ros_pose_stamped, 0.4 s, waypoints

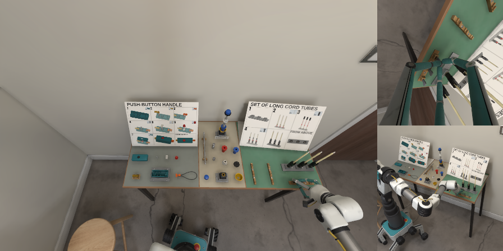R 559 -469 52, 54 17 -83, 78 26 56, 6, tips 0 -3 198, 11 5 199, -11 5 199. Base. Camera 141 11 1013, 51 17 -84, 32 -95 -1
pose: {position: {x: 0.5588, y: -0.4693, z: 0.0516}, orientation: {x: 0.561, y: 0.774, z: 0.237, w: 0.176}}
gripper: {position: 0.0057}
thumb: {thumb_x: 0.0000, thumb_y: -0.0032, thumb_z: 0.1982}
index: {index_x: 0.0113, index_y: 0.0054, index_z: 0.1993}
middle: {middle_x: -0.0109, middle_y: 0.0047, middle_z: 0.1993}
base: {forward: 0.0000, left: 0.0000, turn_left: 0.000}

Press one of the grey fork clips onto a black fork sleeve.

pose: {position: {x: 0.6001, y: -0.4507, z: 0.1084}, orientation: {x: 0.568, y: 0.784, z: 0.201, w: 0.148}}
gripper: {position: 0.0000}
thumb: {thumb_x: 0.0000, thumb_y: 0.0018, thumb_z: 0.1966}
index: {index_x: -0.0004, index_y: 0.0012, index_z: 0.1953}
middle: {middle_x: 0.0006, middle_y: 0.0012, middle_z: 0.1953}
base: {forward: 0.0001, left: 0.0000, turn_left: 0.000}
